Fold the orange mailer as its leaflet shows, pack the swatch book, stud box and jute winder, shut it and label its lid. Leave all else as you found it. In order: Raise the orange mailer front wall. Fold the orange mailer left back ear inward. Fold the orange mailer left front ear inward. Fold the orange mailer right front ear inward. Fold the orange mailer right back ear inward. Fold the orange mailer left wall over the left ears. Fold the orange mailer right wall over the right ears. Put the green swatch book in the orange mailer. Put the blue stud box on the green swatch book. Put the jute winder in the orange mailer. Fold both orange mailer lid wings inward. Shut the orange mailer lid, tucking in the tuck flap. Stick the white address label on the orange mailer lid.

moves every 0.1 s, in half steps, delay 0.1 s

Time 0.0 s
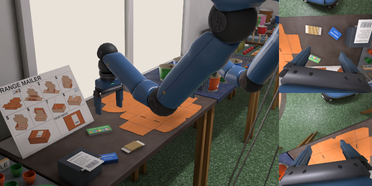C522 R575658633500600500426500432094e614615565 L472643554500600500426500432094e521608495

hold
R483500501502478499500
R454500506506446499500
R436498510511424499500
R432500510511418499500
R431500508510420502500
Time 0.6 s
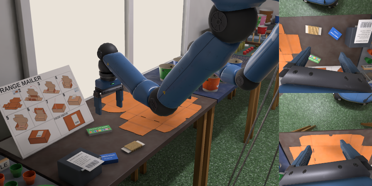C522 R563658635499600506468506405094e608612566 L472643554500600500426500432094e521608495

R431498508511420504500
R429496509510418507500 L502498499
R428498507508420507500
R430498506508422507500
R434500505506426508500
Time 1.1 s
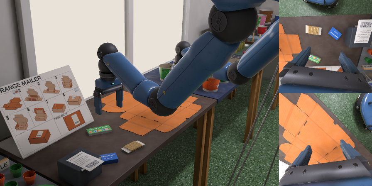C522 R543658638488599510542514410094e600607570 L472643554500600500426500432094e521608495

R450500501503444507500
R474498501502470504500
R492498502501490502500
hold
hold
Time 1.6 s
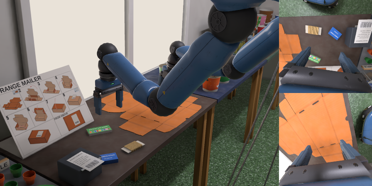C522 R536658638482598507564517425094e597604572 L472643554500600500426500432094e521608495

hold
hold
B501497501
B503490503
B505481506
B508471510
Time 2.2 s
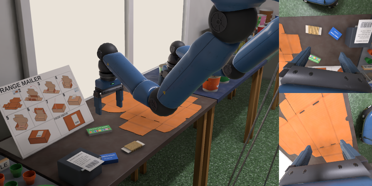C522 R536658640482598507565517426094e599604576 L472643555500600500427500432094e523608498

B511462513
B514454515
B515448517
B517443519
B518440520
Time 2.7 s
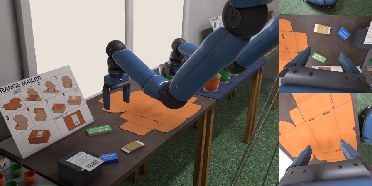C522 R540658657482598506568517429094e606604598 L481643569500600500431500428094e535608516

B519437521
B519436522
B519436522
B518438521
B517441520
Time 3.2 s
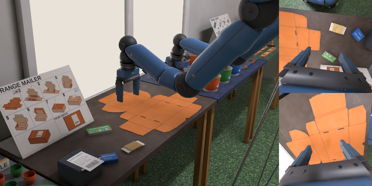C522 R544658683481598504574517435094e614604629 L492643590500600500437500423094e550608541

B516446518
B514452516
B512459514
B510466512
B507475508
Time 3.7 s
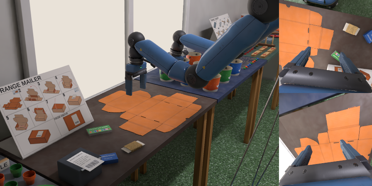C522 R545659703481598503578517440094e618604652 L499643607500600500442500419094e559608560

B504485505
hold
hold
hold
hold
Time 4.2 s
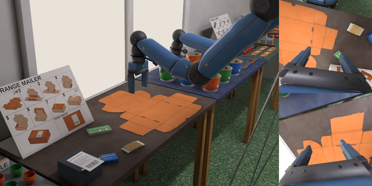C522 R545658706481598503579517441094e619604655 L500643610500600500443500418094e561608563

hold
hold
hold
hold
hold
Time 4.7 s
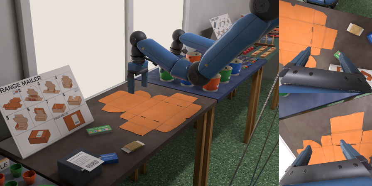C522 R545659707481598503579517441094e619604655 L500643610500600500443500418094e561608563

hold
R500500500 L500500500
R501510502e500510500 L501508502e500510500
R501520502e500522500 L501520502e500522500
R500526500e500528500 L500526500e500526500
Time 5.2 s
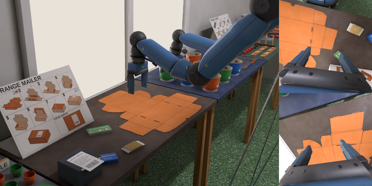C522 R545660706481598503579517441094e619606655 L500645610500600500443500418094e561610563

R499516498e500518500 L499516498e500518500
hold
hold
L502500499
hold
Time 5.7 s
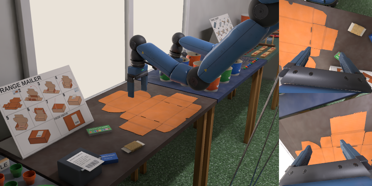C522 R545663706481598503579517441094e619608655 L500648610500600500443500418094e561612563

hold
R499546516504504505460 L480530509496538506460
R498590528507506510460 L458560520493576514460
R498608525508502512460 L450572526492588517460
R499600516508498512500 L448572526493588519500
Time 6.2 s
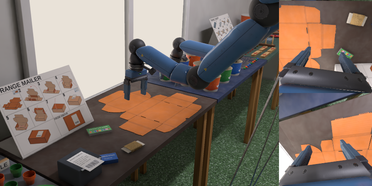C522 R544675710477597507576522440094e620608656 L494656612493600498418493444094e560611565

R501564506 L451570527500590520460
R501520502504498503460 L455564527505590520460
R500500500503500501460 L464556526508590518460
R500500500501500502460 L472550524510588517460
R498500501500500500460 L476566520510576517467
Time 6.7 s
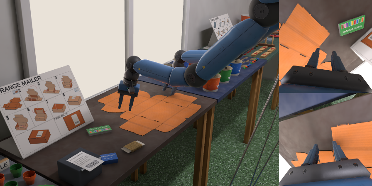C522 R544686711473596509576527441033e620608657 L483674620480597512405478523025e558610564

R500502500 L483582515509560515500
R500506500 L493562508507536510500
R502512499 L498532501
R501514497 L502518499
R500514496 L504514500
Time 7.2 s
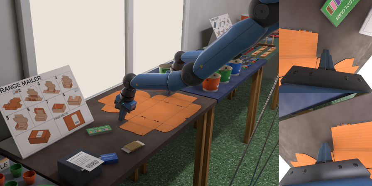C522 R544689711473596509576527441000e619607657 L480689623479594526422468554000e555607564

R505510482 L519508502
R513508467 L536506501
R536508454496498497500 L557508480497500495500
R560508445493498494500 L574508459496500491500
R574508441492498493500 L581508447493500490500
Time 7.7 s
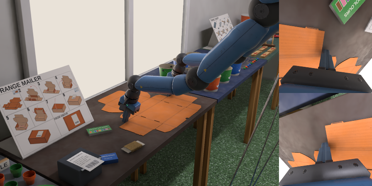C522 R549689705473596510577528442000e628616649 L488689620479595525422468554000e565617558

R578508441492498493500 L582508444492500488500
R577508444491498491500 L582508444491500486500
R573508444493498490500 L577508444491500486500
R562508440494500492500 L567508440491498486500
R551506439494500492500 L554508437492498488500
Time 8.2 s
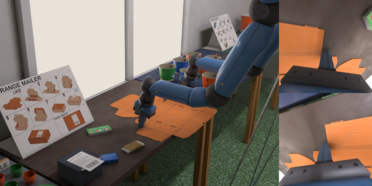C522 R567690690478597506579522442000e644627636 L507690606486597520420477555000e581627546

R531492463 L532508456494500492500
R515470491496500495540 L515506480
R520442486497500499540
R541430461500498504540
R555448430501496517540 L502506495
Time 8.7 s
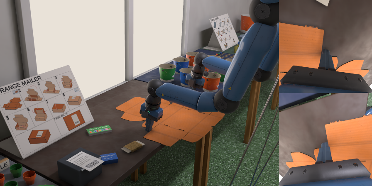C522 R575681682480598504579519442009e652629629 L513690599490598518419482556000e584628544

R561470409504492527538
R562482400505492531500
R559486399506492532500
R559488399505492535500
R558490398505492535500
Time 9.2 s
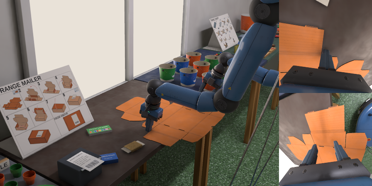C522 R591674658455589507575542449054e685628604 L513690599490598518419482556000e584628544

R553500396507492534500
R545516397507492534500
R534526411505492529500
R523534427505494524500
R515530442503496521500
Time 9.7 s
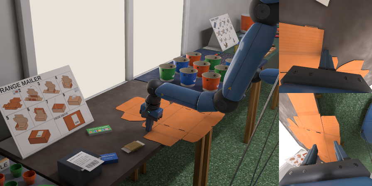C522 R603677632431572508563565457054e717614601 L513690599490598518419482556000e584628544

R507518463501496513500
R502506481501498506500
hold
hold
hold
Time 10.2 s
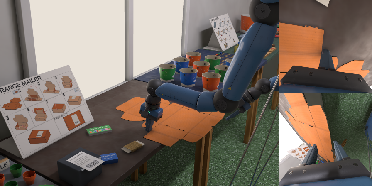C522 R604680625425565507558571459054e722612610 L513690599490598517419482556000e584628544

R494542501500498500500 L491494495
R486580502500496500500 L484480494499494494500
R474560510 L487474495502468477500
R465522519 L496480495504440461500
R459506521 L498482496504426452500
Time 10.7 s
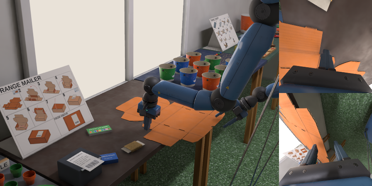C522 R600692626424565506558571460054e713618606 L511686598499598517409492541000e578626546

R461500520 L499480498505424449500
R475480514 L498478501505426449500
R490460507500500500460 L496480502505426449500
R494452505500500500460 L494480505505424449500
R488454508500500500460 L493480508505424449500
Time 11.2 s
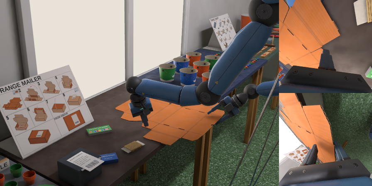C522 R593687630425565506558571460054e709620604 L510681598529590531411537473000e565620547

R486464509 L487482510506424451500
R490478507500500500461 L486492513505430454500
R500498500 L488530512502458472500
R512512492 L493562510502486490500
R514516491 L498548505
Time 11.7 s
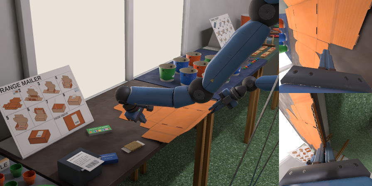C522 R591681632424565506558571461007e709620604 L507683601537577553457564437000e557616546

R510508493
R506474495496500497500
R503436496496500495500 L499500498498500501500
R500420500
R496418502496500497500
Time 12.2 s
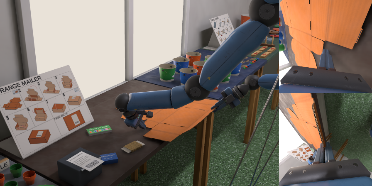C522 R593673630425566506559570460007e712618603 L507687602536577553457564437000e556615546

R496420502496500497500
R498426501
R500454500
R499484498
hold
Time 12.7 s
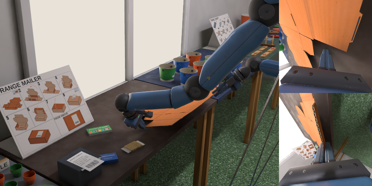C522 R593656631426567505560569459007e712618603 L507687602536577553457564437000e557616546

R500500500499500498500
R500500500
hold
L504500503
L514502520
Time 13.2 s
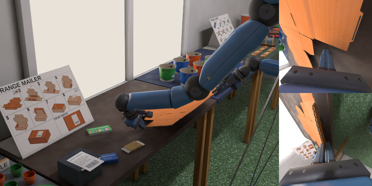C522 R593656631427568505561568459007e712618603 L507687602536577553457564437000e557616546

R500502500496500497500 L522502534
R495520503488500484500 L516502525
R492540506478500468500
R488552508473500462500 L499500503
R486558507473500462500 L500500504
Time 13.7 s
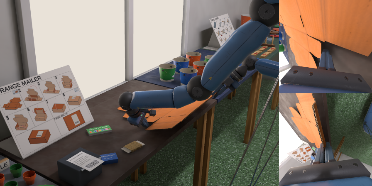C522 R592662632438578497570554453007e700624604 L510687607536577553457564436000e559617548

R486564507473500457500 L504498509
R488564508471500456500 L509492515
R486554509472500458500 L516484525
R488544508474500464500 L524476533501504502500
R493524503483500477500 L528466536502522519500
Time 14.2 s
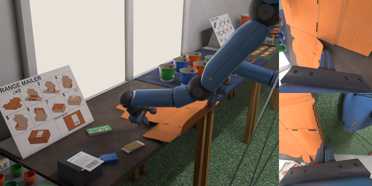C522 R588678634470592476582512444007e675631614 L512685611536577553456564437000e562618549

R498508501 L530462535503544539500
L530468537503562549500
L529482539500572553500
L528496542495576551500
L528506540492580548500
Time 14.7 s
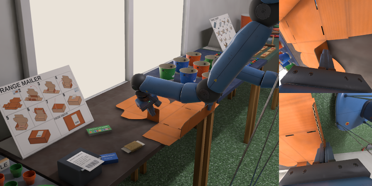C522 R587679635476593471582504443007e672631615 L520678621526589537411537473000e571621555

L524516537490582544500
L521526535487582539500
L517542527485582534500
L514552520484576527500
L507538510490546516500
